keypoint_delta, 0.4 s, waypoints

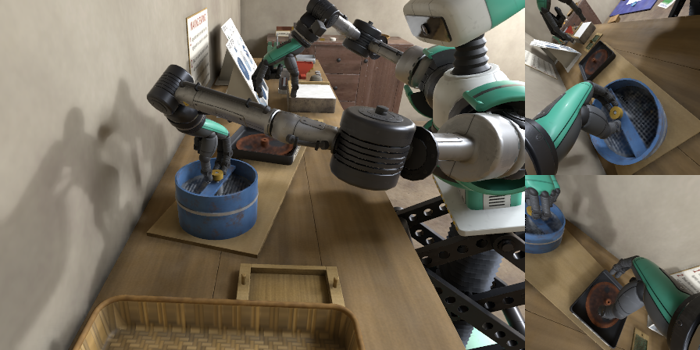R 43 273 962, 1 100 0, -100 1 2, 70, tips 15 4 124, 23 89 125, 7 89 125, -10 40 66, -21 39 59. L -91 367 689, -1 100 -1, -41 -1 -91, 26, tips 13 -26 124, 23 -67 125, 6 -66 125, -10 -43 56, -22 -42 51. Base. Camera 486, 1 48 88, 100 -2 0

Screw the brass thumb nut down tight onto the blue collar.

R500500500t500500500i500500500m500500500r500500500l500500500 L501499497541500502458498507t501502500i500498500m500497500r500502508l501502507 B500500500
